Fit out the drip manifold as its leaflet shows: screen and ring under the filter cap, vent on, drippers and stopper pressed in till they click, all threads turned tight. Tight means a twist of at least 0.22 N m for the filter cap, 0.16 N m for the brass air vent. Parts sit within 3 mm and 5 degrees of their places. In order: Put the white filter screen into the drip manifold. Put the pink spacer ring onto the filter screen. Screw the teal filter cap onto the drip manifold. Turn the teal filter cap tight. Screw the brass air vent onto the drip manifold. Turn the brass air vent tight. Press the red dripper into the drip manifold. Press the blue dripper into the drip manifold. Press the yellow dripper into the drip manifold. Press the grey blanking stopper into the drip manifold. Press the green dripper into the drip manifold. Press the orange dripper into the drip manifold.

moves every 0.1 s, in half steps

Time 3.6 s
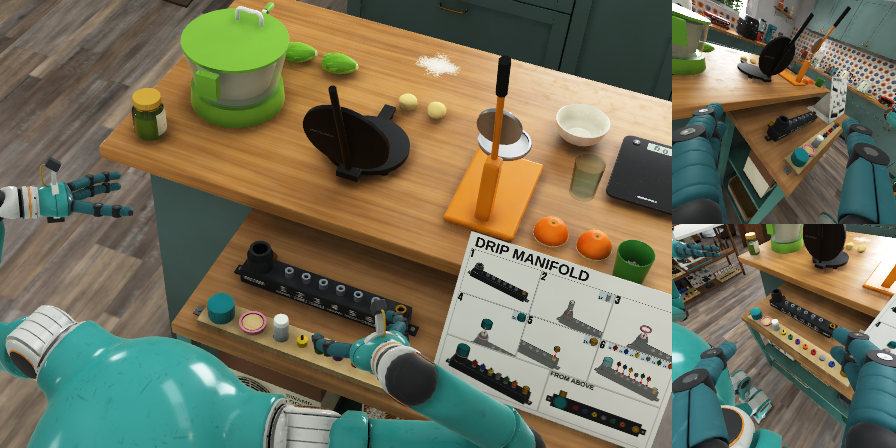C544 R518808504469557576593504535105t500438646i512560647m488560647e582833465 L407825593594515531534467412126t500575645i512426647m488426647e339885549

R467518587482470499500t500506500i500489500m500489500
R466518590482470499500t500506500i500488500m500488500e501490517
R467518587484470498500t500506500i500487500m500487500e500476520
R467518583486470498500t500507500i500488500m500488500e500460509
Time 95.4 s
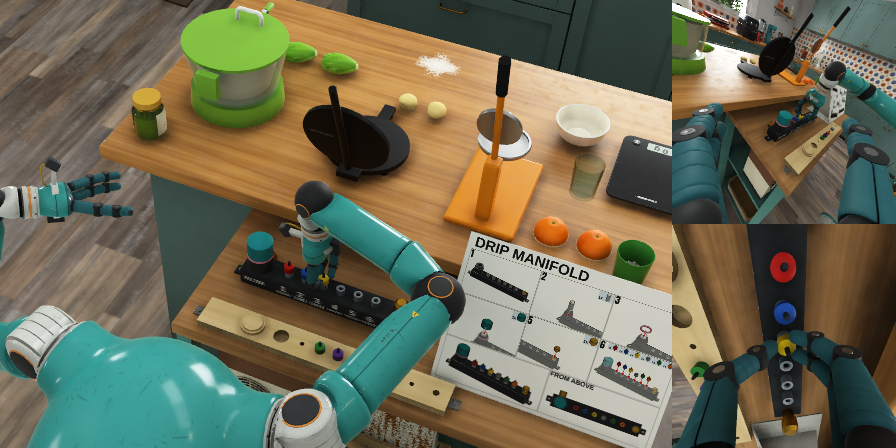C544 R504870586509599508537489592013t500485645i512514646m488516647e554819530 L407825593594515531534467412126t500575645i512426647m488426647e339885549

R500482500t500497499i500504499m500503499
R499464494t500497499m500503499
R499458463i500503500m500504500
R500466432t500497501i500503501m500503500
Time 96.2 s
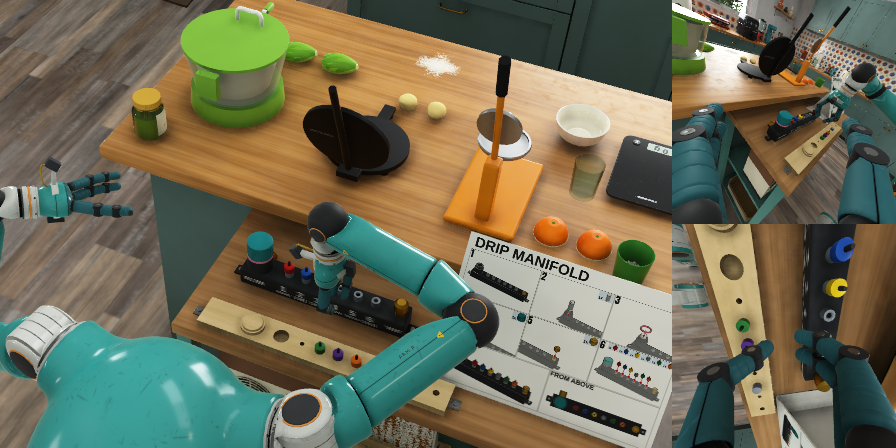C544 R513862562508599509537489592023t500480645i512519647m488520647e566815516 L407825593594515531534467412126t500575645i512426647m488426647e339885549

R571510429i500501500
R570508431499500503500
R570508431500500504500e539490386
R570510431e529482379
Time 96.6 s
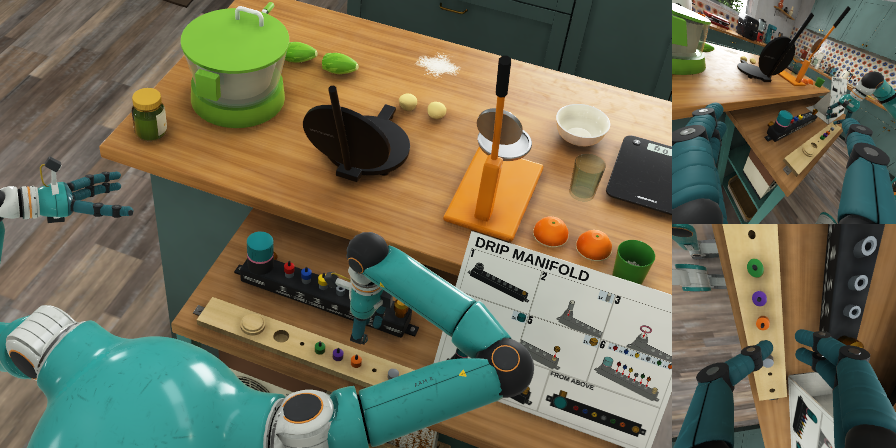C544 R526863549506599510537489592024t500479645i512520647m488520647e577814492 L407825593594515531534467412126t500575645i512426647m488426647e339885549

R568518432499500503500
R561526440499500503500
R537536461
R515538484
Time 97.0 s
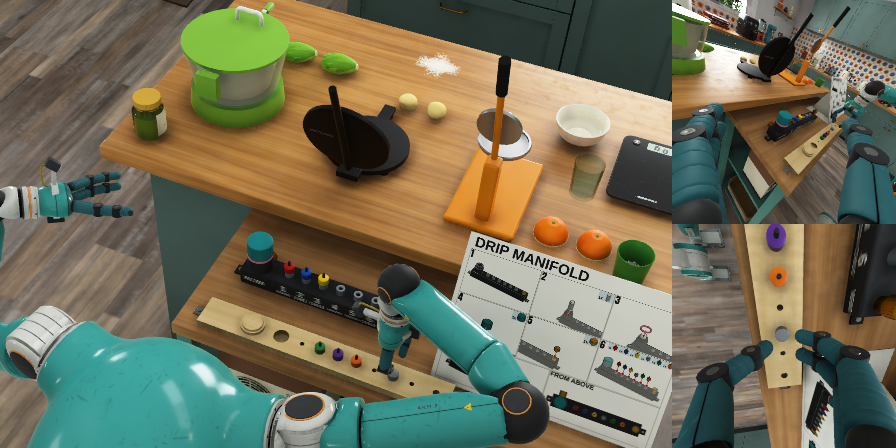C544 R539870536504599509538490592024t500479645i512520646m488520647e580812470 L407825593594515531534467412126t500575645i512426647m488426647e339885549

R505526498
hold
hold
hold
R500514500
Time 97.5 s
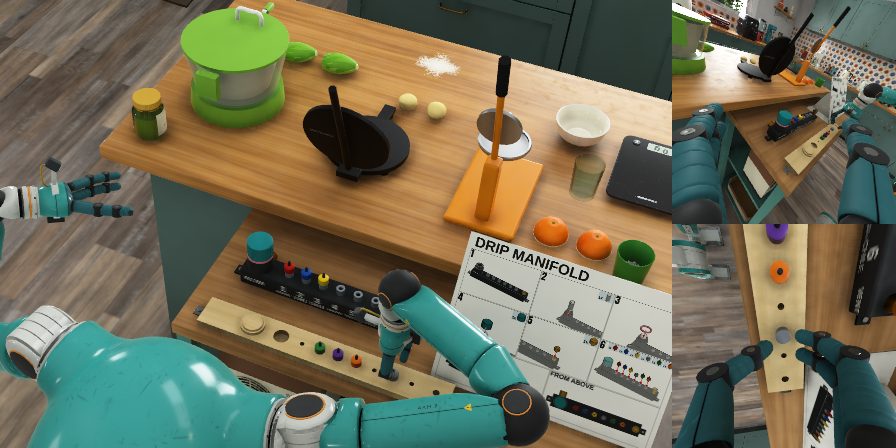C544 R539872536504599509538490592024t500479645i512520647m488520647e580812469 L407825593594515531534467412126t500575645i512426647m488426647e339885549

R500528500
R500530500
R500526500t500503500i500496500m500496500
R500518500t500504500i500495500m500495500
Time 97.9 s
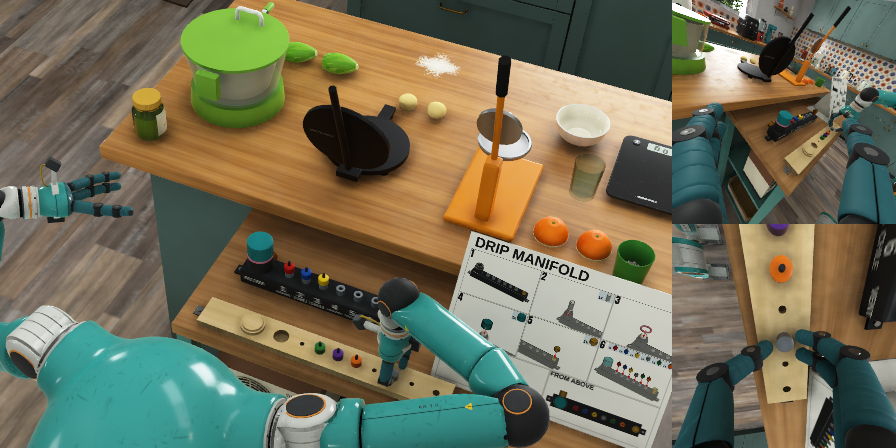C544 R539878536504600509537490592023t500479645i512520646m488520647e580814470 L407825593594515531534467412126t500575645i512426647m488426647e339885549

R500510500
Rt500504500i500495500m500495500
R500502500t500504500i500495500m500495500
Rt500501501i500495500m500495500
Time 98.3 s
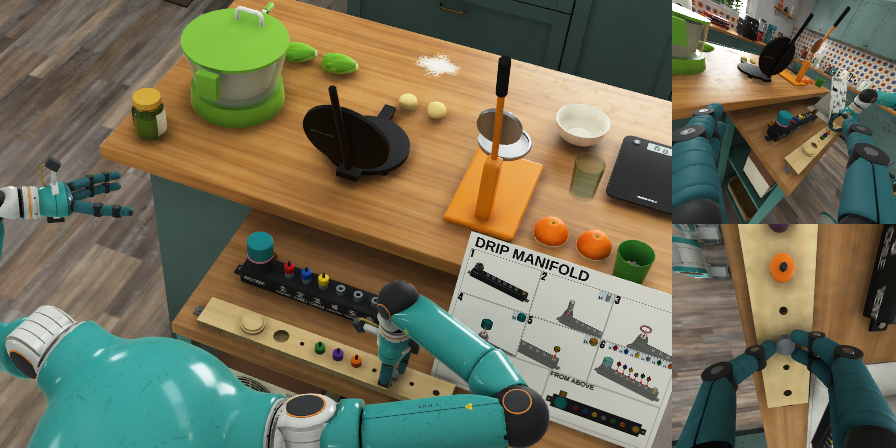C544 R539879536504600509538490592015t500483645i512515647m488515647e580815470 L407825593594515531534467412126t500575645i512426647m488426647e339885549

R500498500t500504498i500496498m500496498
R500482500t500516493i500488495m500487495
R499460503t500527485i500480490m500480490
R488438517t500529483i500479489m500478489
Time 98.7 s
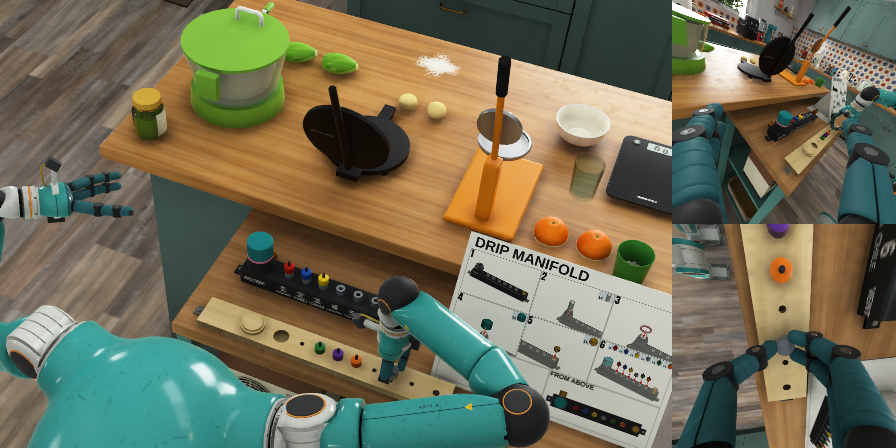C544 R539875536504599509538490592010t500485644i512512646m488513646e580813469 L407825593594515531534467412126t500575645i512426647m488426647e339885549

R471430533t500528484i500479490m500476488
R451452553e494502588
R439482569t500527485e487510611
R433496576e476514618
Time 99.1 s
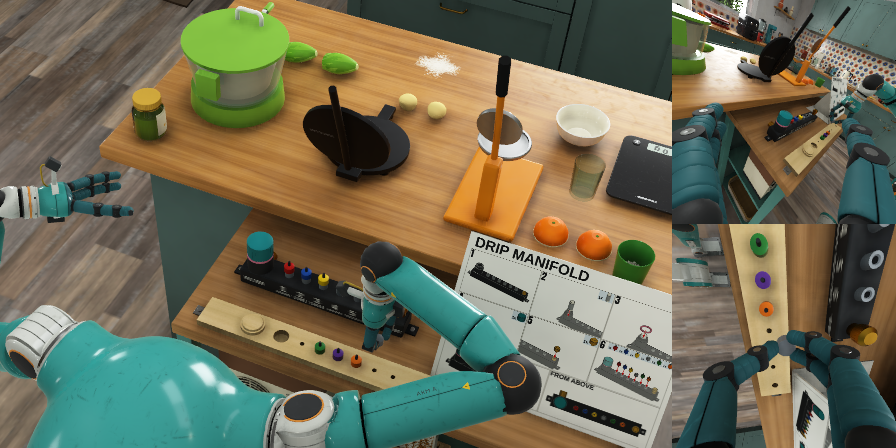C544 R531865545504599509538490592009t500486644i512511645m488513646e578814487 L407825593594515531534467412126t500575645i512426647m488426647e339885549

R432500577e466512614
R437500579
R446500584
R462500592
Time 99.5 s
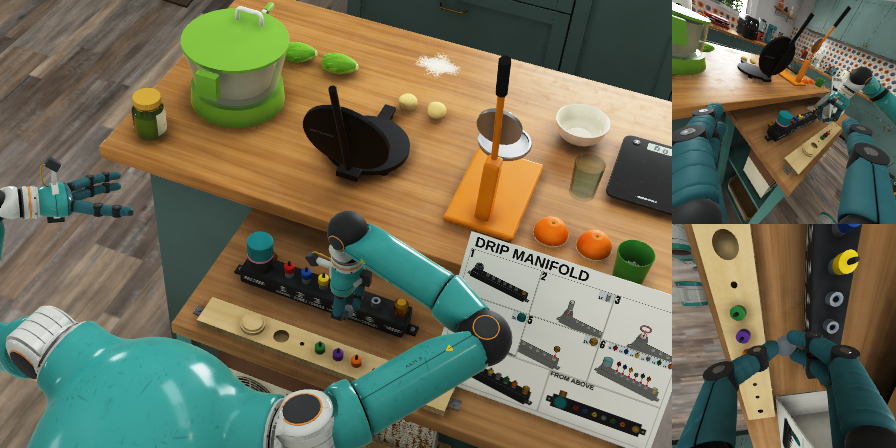C544 R516865565504600509538491592009t500486644i512511646m488513646e569817511 L407825593594515531534467412126t500575645i512426647m488426647e339885549

R481502594
R495502577
R502502554
R506500528
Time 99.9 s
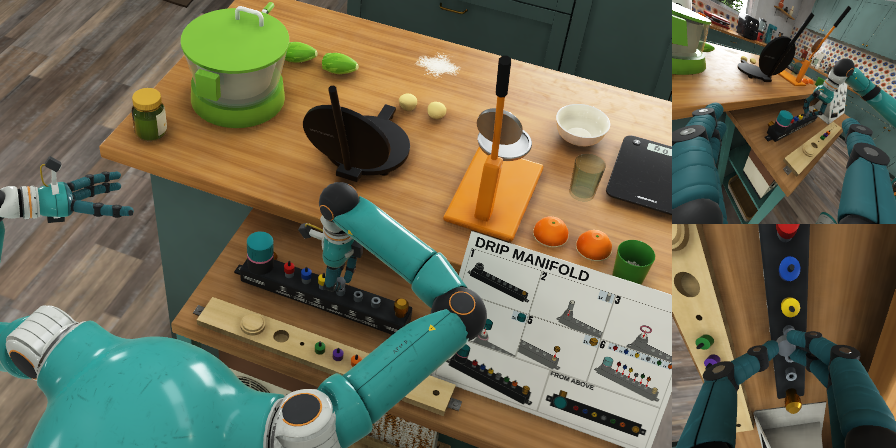C544 R513865581504600508538491592009t500486644i512511646m488513646e561819522 L407825593594515531534467412126t500575645i512426647m488426647e339885549

hold
R500500500
hold
hold
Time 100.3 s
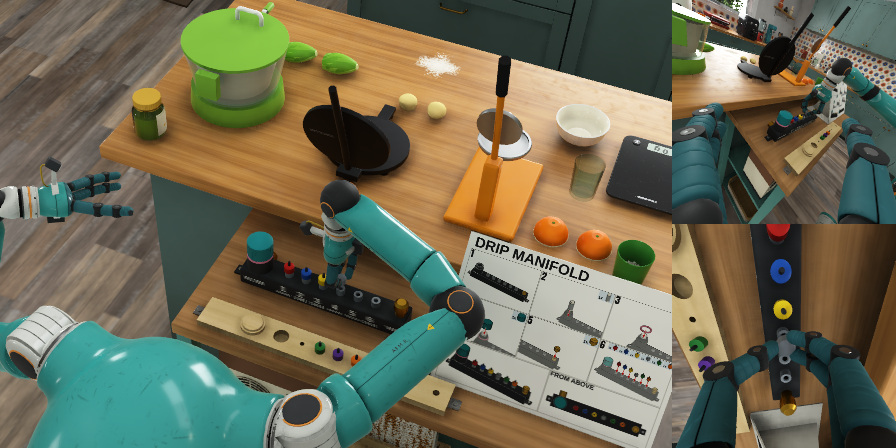C544 R513865582504600509538490592009t500486644i512511646m488513646e561819523 L407825593594515531534467412126t500575645i512426647m488426647e339885549

R500506500501500497500
R500510500502500495500
R498514501500500496500
R500514500
